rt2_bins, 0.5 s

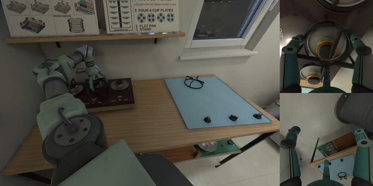R 345 -318 304, 0 0 -100, 0 100 0, 142, tips 0 -82 147, 71 41 147, -71 41 147. L 235 781 106, 1 0 -100, -26 97 0, 132, tips 0 77 149, 63 -36 149, -64 -34 149. Base. Head 50 40. Camera 78 68 558, 49 59 -65, 77 -64 0

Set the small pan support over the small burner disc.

0 128 128 128 128 128 128 0 128 128 128 128 128 128 128 128 128 127 128 112 129 128 127 44 128 128 128 128 128 128 128 127 128 128 128 128 128 128
